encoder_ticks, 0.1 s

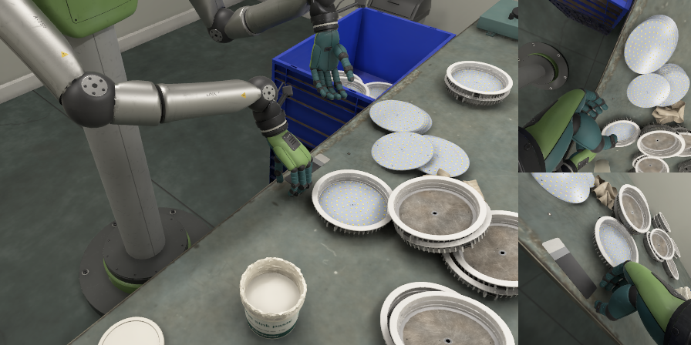R joints 58 6 -87 67 28 -70 67, 586 33 17, -9 -14 -99, 99 6 -10, 27, tips 15 26 124, 21 68 125, 4 68 125, -12 69 122, -28 71 109. L joints 20 16 4 101 34 -95 150, 596 262 162, 75 -54 -38, 31 -22 92, 52, tips 15 -13 124, 21 -80 125, 4 -81 126, -13 -81 122, -28 -82 109. Camera 930 -591 718, -41 60 -69, 83 57 0
2704,2114,1056,2815,2363,1250,2813,27,15,26,124,21,68,125,4,68,125,-12,69,122,-28,71,109,2270,2231,2089,3193,2435,965,3752,52,15,-13,124,21,-80,125,4,-81,126,-13,-81,122,-28,-82,109

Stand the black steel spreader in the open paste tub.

2702,2114,1055,2813,2362,1252,2814,28,15,26,124,22,68,125,4,68,125,-12,69,122,-28,71,109,2266,2245,2089,3197,2449,967,3756,52,15,-14,124,21,-80,125,4,-81,126,-13,-81,122,-28,-83,109
